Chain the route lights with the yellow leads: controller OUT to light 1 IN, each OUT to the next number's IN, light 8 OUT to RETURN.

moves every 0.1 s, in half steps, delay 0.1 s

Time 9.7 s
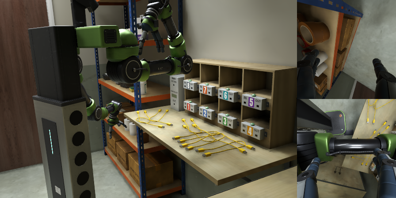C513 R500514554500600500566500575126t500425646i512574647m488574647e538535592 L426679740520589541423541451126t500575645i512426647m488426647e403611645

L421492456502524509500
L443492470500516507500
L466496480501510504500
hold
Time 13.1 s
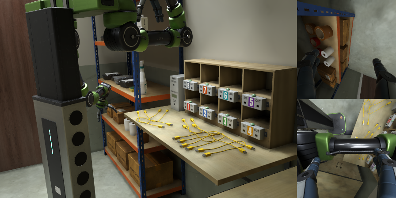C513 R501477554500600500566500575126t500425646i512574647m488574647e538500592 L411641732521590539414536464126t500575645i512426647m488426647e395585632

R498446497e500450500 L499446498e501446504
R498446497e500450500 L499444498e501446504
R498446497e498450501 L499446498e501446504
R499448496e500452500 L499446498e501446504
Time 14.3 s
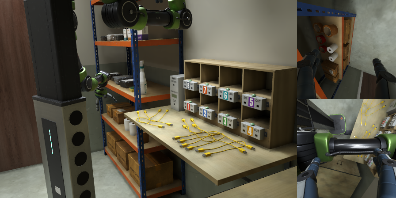C513 R500457554500600500566500575126t500425646i512574647m488574647e538478592 L411621732521590539414536464126t500575645i512426647m488426647e395561632

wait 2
R492506503497502510500 L504492482502506506500
R485516513493504520500 L510484463502514513500
R473530527486508538500 L519474431504524522500
R464538539478512551500 L524464405505532531500
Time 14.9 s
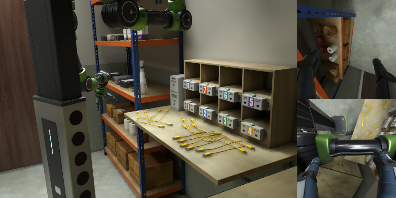C513 R499458555495600498567504574126t500425646i512574647m488574647e538481592 L412620730520590539412534467126t500575645i512426647m488426647e395562630

R452542550471518566500 L527454378506538535500
R445542558467522574500 L528446363506542538500
R439538562465526578500 L527444351506542535500
R439532565463528577500 L526446347505544531500
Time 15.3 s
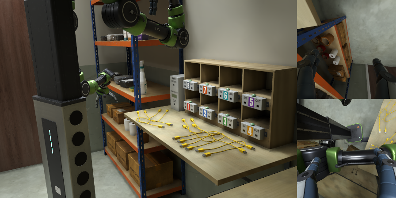C513 R492464563461591486565538565126t500425646i512574647m488574647e532505590 L416613712511591539402517487126t500575645i512426647m488426647e393566613

R441526568463530577500 L524452343503544525500
R446520575461532576500 L522458345500546520500
R454516579461534576500 L521466343496548515500
R461512586459536575500 L520476341494550512500
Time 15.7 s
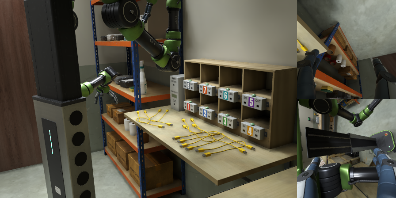C513 R482468574427564478551573546126t500425646i512574647m488574647e520533581 L419605689505592540400502510126t500575645i512426647m488426647e383567593

R470512591457538574500 L519484340490554507500
R478512595458540571500 L513492342485556503500
R488516598457542569500 L505498355482554503500
R499520603455546568500 L498502372481548501500
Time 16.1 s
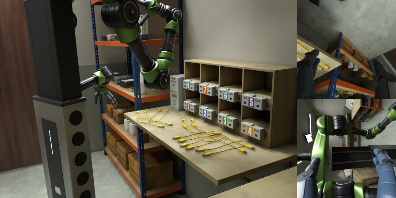C513 R475470591402516488514598514126t500425646i512574647m488574647e504552566 L423601658511594533409496542126t500575645i512426647m488426647e364563582

R511530606454548566500 L493502403486538501500
R524538607455550563500 L493502430488528501500
R534548604453552562500 L496502461493516500500
R545558601453554557500
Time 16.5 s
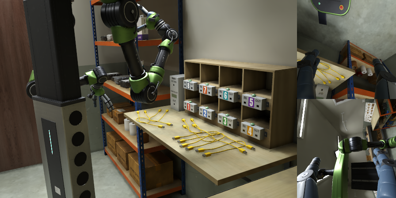C513 R476473610404477515475596489126t500425646i512574647m488574647e488563550 L422601640516596522422499563126t500575645i512426647m488426647e348557583

R554572594452556556500 L500500493
R563584585449556552500
R570598575446558552500
R576610566445558550500
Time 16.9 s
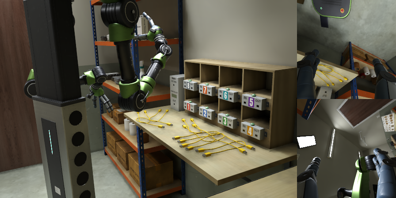C513 R486485627426457552440577478126t500425646i512574647m488574647e475567533 L422601638517597520424500566126t500575645i512426647m488426647e346556583

R578624552443558547500
R580636538443558544500
R580646521439556542500
R577654503439556542500
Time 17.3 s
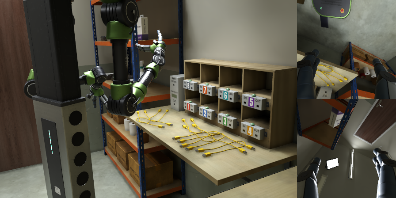C513 R500505638462463585414549482126t500425646i512574647m488574647e466567519 L422601638517597520424500566126t500575645i512426647m488426647e346556583

R571662482436554542500
R564664465437554539500
R552666446434552539500
R542664432434548536500
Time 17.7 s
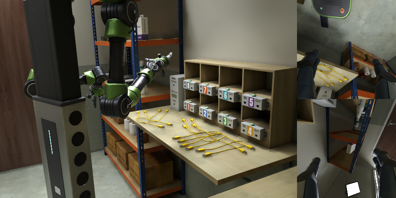C513 R514533637498492600402522500126t500425646i512574647m488574647e461565507 L422601638517597520424500566126t500575645i512426647m488426647e346556583

R530660416433546537500
R518654403434544536500
R505646389434542536500
R493638379434540536500
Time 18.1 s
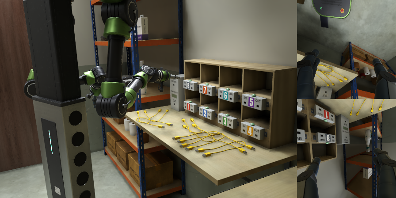C513 R520558626520526594402505519126t500425646i512574647m488574647e459562498 L422601638517597520424500566126t500575645i512426647m488426647e346556583

R480626368433538537500
R467614360433536537500
R457598353433534537500
R447586350434532536500
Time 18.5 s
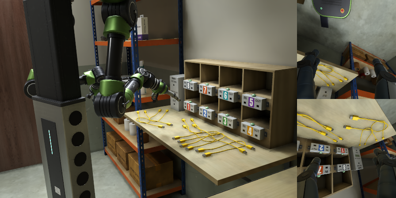C513 R518585601530568567411496545126t500425646i512574647m488574647e459560491 L422601638517597520424500566126t500575645i512426647m488426647e346556583

R444566360440528534500
R444548377447524529500
R456530406459518522500
R466518433470514517500
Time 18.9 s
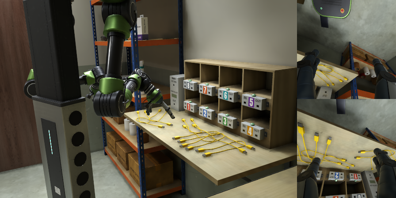C513 R508599576523591534421497561126t500425646i512574647m488574647e460557485 L422601637517597520424500566126t500575645i512426647m488426647e346556583

R481510464483508510500
hold
hold
hold
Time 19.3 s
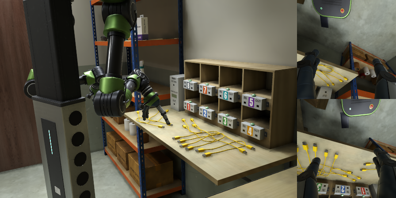C513 R503601567517596520425500566126t500425646i512574647m488574647e460557484 L422601637517597520424500566126t500575645i512426647m488426647e346556583

hold
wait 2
L500502500
hold
hold
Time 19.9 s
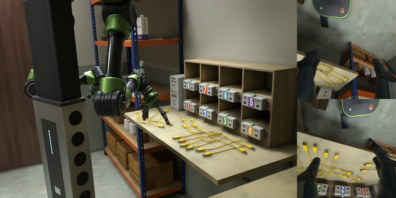C513 R503601567517597520425500566126t500425646i512574647m488574647e460557484 L422601638517597520424500566126t500575645i512426647m488426647e346556583

hold
B500501499
B502505491
B507514477
R498498501 B513524461
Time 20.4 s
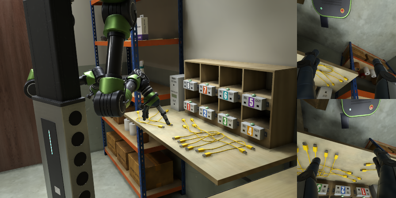C513 R503601567517596520425500566126t500425646i512574647m488574647e459557485 L422601638517597520425500566126t500575645i512426647m488426647e346556584

B518532446
B521538435
B523542429
B524544427
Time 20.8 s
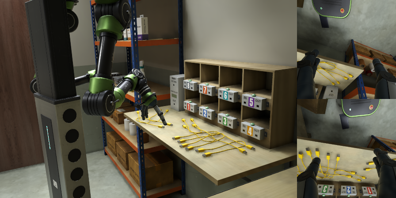C513 R500601567520596517435500576126t500425646i512574647m488574647e446557492 L430601649520596517435500576126t500575645i512426647m488426647e348556606

B523541430
B520537437
B516530449
B512522463
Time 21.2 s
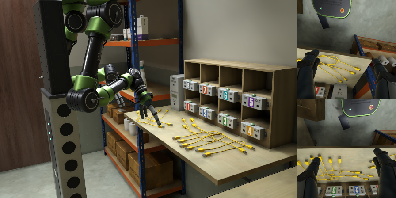C513 R496601569523596513451500587126t500425646i512574647m488574647e428557506 L444602663523597513451500587126t500575645i512426647m488426647e355556637

B506511480
hold
hold
hold
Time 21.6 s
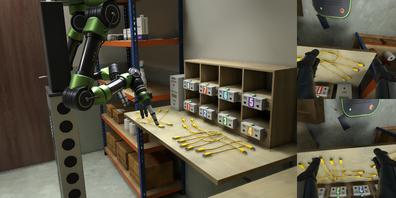C513 R496601570524597511458500591126t500425646i512574647m488574647e422557511 L450602667523597511458500591126t500575645i512426647m488426647e359557648

hold
hold
hold
hold
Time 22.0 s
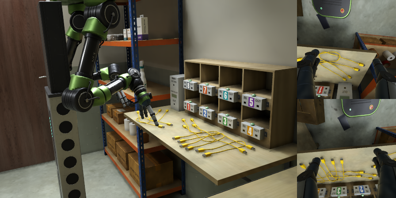C513 R495601568524596511458500591126t500425646i512574647m488574647e423557511 L450601666524597511457500590126t500575645i512426647m488426647e359556647

hold
hold
L512500503500496500500t500495500i500505500m500505500
L527502513500492497500t500488500i500512500m500512500
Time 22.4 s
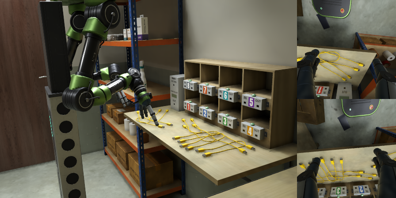C513 R496601569524596511458500591126t500425646i512574647m488574647e423557511 L450601666524597511457500590126t500575645i512426647m488426647e359556647

L540504520500488497500t500488500i500512500m500512500
L548506524499486496500t500489500i500511500m500511500
L556508528501484494500t500489500i500511500m500511500
L565510531501482492500t500489500i500511500m500511500
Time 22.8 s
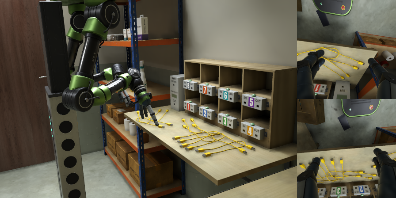C513 R495601569524596511458500591126t500425646i512574647m488574647e423557511 L454602669524596512453500588108t500563646i512438647m488438647e365560645

L573512535501478492500t500489500i500511500m500511500
L577512537500476490500t500489500i500511500m500511500
L580514541502476489500t500489500i500511500m500511500
L580514541501476487500t500489500i500511500m500511500
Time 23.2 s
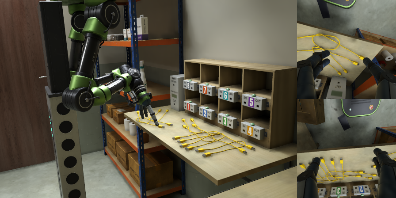C513 R496601569524596511458500591126t500425646i512574647m488574647e423557511 L466604674527595515444503583082t500550646i512451647m488451647e378564643

L582514541499476488500t500489500i500512500m500512500
L582512541497476490500t500497499i500503499m500503499
L582512541497476490500t500486497i500511498m500511498
L582512541497476492500t500498500i500501500m500501500
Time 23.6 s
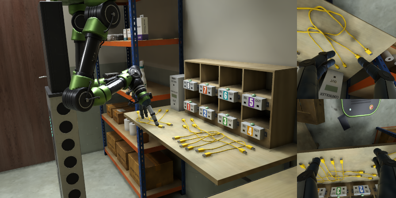C513 R496601569524596511458500591126t500425646i512574647m488574647e423557511 L482607682531593519431508572055t500536646i512465647m488465647e393567644

L582512541495476494500t500487498i500510499m500510499
L585512542494478495500t500501501i500500501m500500501
L584512543492478496500t500502501
L582512541492478499500
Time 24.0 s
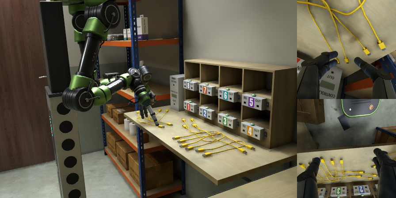C513 R496601569524596511458500591126t500425646i512574647m488574647e423557511 L496609689531592521422512561038t500527644i512472646m488472646e409567647

L580512541492476499500
L578514539491478502500
L572516537490480507500
L564518533488484511500
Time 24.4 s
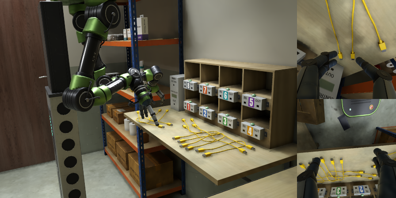C513 R496601569524597511458500591126t500425646i512574647m488574647e423557511 L511612696529593521415516550046t500532646i512469647m488469647e427564652

L552518526487486517500
L543520521489490518500
L535520517490494520500
L525520514489496518500
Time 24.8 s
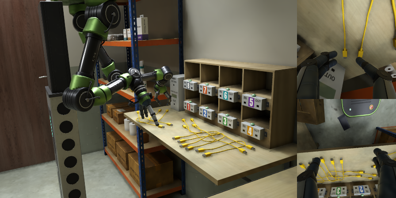C513 R496601569524597511458500591126t500425646i512574647m488574647e423557511 L521615701519597516409511541046t500532646i512469647m488469647e444557658

L513514508492498513500
L505506504
hold
hold
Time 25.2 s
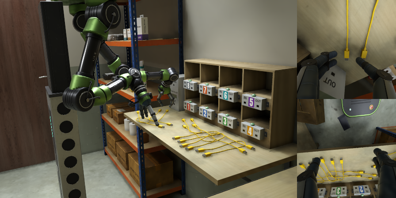C513 R496601569524597511458500591126t500425646i512574647m488574647e423557511 L524619702510599512408504539046t500532646i512469647m488469647e454551662

hold
hold
hold
L500512503500494500500t500495500i500505500m500505500
